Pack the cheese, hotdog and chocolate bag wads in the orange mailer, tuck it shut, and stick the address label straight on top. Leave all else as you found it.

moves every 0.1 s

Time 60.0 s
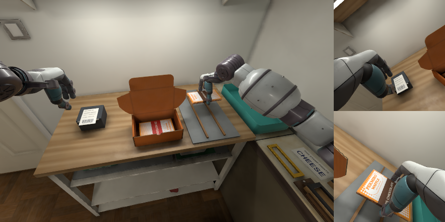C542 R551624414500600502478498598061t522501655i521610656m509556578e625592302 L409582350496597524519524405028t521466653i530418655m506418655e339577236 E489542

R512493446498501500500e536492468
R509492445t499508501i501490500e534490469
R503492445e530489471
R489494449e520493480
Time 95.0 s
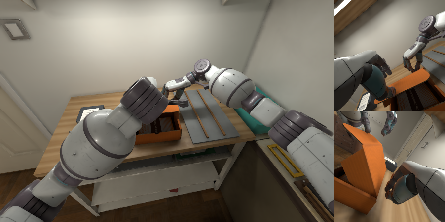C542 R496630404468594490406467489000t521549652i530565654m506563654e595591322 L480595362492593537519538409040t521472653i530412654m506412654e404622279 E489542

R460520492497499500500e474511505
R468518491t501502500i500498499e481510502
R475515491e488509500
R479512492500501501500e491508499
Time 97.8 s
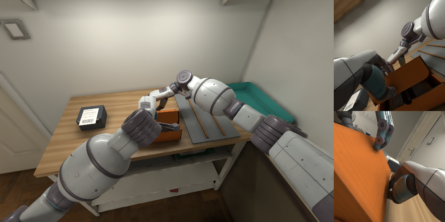C542 R478640398467594487407466490000t521550653i530564654m506563654e585597322 L478617364494590543512543411041t521473653i530411654m506412654e397630264 E489542

L501519490508500501500e491510478
Rt501502499 L500517493t501496500i500502500m500501500
L500513496495500499500t500499500i500501500
L500509498488500498500t500500499i500499500m500499500
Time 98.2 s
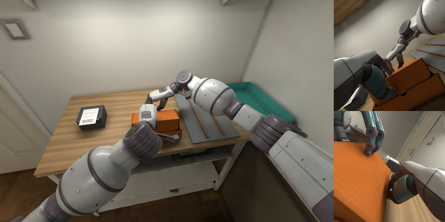C542 R478640398467594487407466490000t521550652i530564654m506563654e585597323 L479622361495590543512544411041t521473653i530412655m506411654e395633258 E489542

L500505499484500498500t500501499i500498500
L501505497483500498500m500499500
L501505496485500498500t499502500i500498500m500499500e508494514
L501507494488500499500t500504501i500496500m500498500
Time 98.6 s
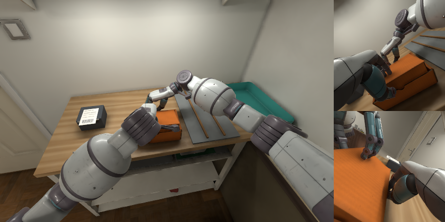C542 R478641398467594487407466490000t521550652i530564654m506563654e585597322 L479625359497597524513524404046t521475653i530410655m506407655e398631263 E489542

L501508494492500499500t500505501i500494500m500496500
L501511494495500499500m500497499
Lt500503500m500498499
L500504499
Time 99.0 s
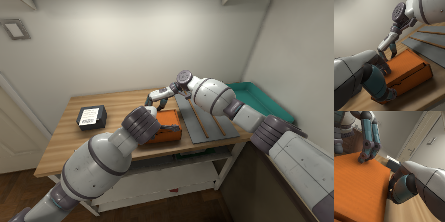C542 R478641398467594487407466490000t521550652i530564654m506563654e585597322 L479628357498598518513518402056t521480653i530404655m506402654e399632263 E489542

L500501500m500501500
Lm500501500
Lm500502501
L500503500
L500505500m500503501
L500506500
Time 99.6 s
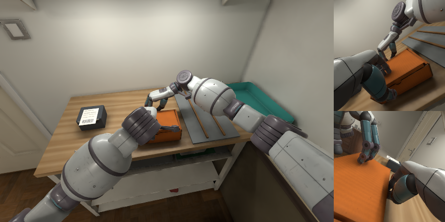C542 R478641398467594487407466490000t521550652i530564654m506563654e585597322 L479628357498598518513518402056t521480653i530404655m506402655e399632263 E489542

L500506500
L500506500
L500507500m500502499
L500507500m500503499
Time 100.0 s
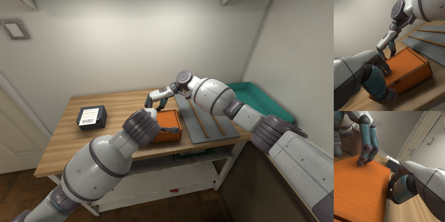C542 R478641398467594487407466490000t521550652i530564654m506563654e585597322 L479630357498598518513518402056t521480653i530404655m506403655e399633262 E489542

L500507500
L500506500
L500506499
L500500500500500500500
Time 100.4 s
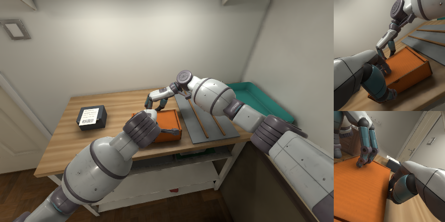C542 R478641398467594487407466490000t521550652i530564654m506563654e585597323 L479632357498598519513519403056t521480653i530404655m506403654e399633261 E489542

L500500500499500500500m501503500
L500500501
Lm500500501
Lm500499501
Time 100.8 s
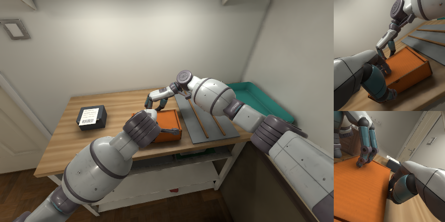C542 R478641398467594487407466490000t521550652i530564654m506563654e585597322 L479631357498598518513518403055t521480653i530404655m506405654e399633261 E489542

hold
R501499501 Lm500498500
R510494504 L500501500499500500500
R522487508 L500500500t500499500i500501500m500501500
R536480509 L500492501504499500500t500495500i500505500m500505500
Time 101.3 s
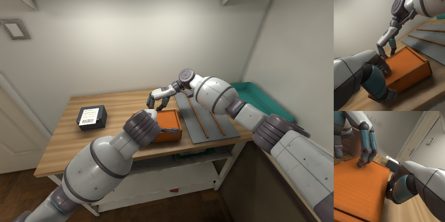C542 R481639399467594487407466490000t521550652i530564654m506563654e587596322 L479631356498598518513518402055t521480653i530404655m506405654e399633261 E489542

R545478506501500501500e530489494 L500483501509499501500t500492500i500508500m500509500
R550478500502500501500e538490489 L495476501513499502500t500489500i500510500m500511500
R552480495503500501500e540492485 L486473501515498503500t500489500i500511500m500506500
R552481493503500502500e540492483 L470480502514498502500t500497500i500503500m499500500
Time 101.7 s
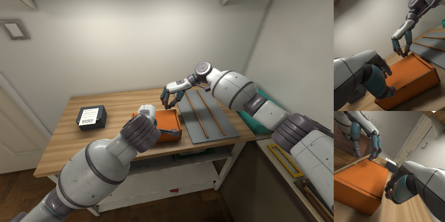C542 R502629400466594490407465489000t521550652i530564654m506563654e601592318 L477622358495594533514534407034t521469653i530415655m506416654e396632260 E489542

R552481494502500502500 L454491502511499502500t500502500i500501500m499500500
R552482494502499502500 L445499502508499501500t500499500i500502500m500504500e453489465
R549482494502499501500 L443500502508499501500t500499500i500502500m501500500e453486464
R540485495501500501500 L444499503508499501500t501491498i500506498m500501499e456484462
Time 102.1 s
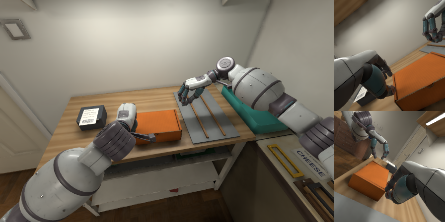C542 R524621398463593494408463487000t521550652i530564654m506563654e617589310 L456619359492588546515547413030t521468653i530418655m506417654e378628247 E489542

R529491496500500501500 L444499502507499502500t500498500i500501500m500502500e459483461
R515495498 L444499502508499502500t500497499i500502500m500502500e462480460
L444501502508499501500t500493498i500505499m500503499e464480460
L444500503508499501500t500501500i500499500m500501500e467479461
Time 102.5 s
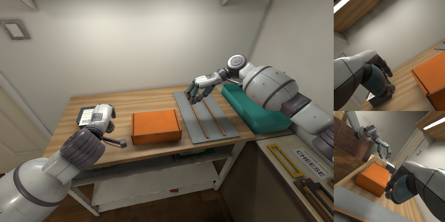C542 R531618397462592495408462487000t521550652i530564654m506563654e622587308 L433619360490583555515556419023t522463652i530421654m506418654e362620230 E489542

L444500503507499501500t500499500i500501500e471478462
L446499502507499501500t500505502i500496501m500499501e475478463
L449499501507499501500t500500501i500500501e478480466
L459500501506500501500t500502501i500498501e485485474
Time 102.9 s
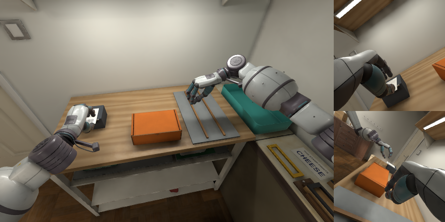C542 R531618397462593495408462487000t521550652i530564654m506563654e622587308 L413618362488577562515563424024t522464653i530420654m506419654e351611216 E489542

L472500502504500501500i500499500e490490483
L486500501
L495501500501499501500
L500500500
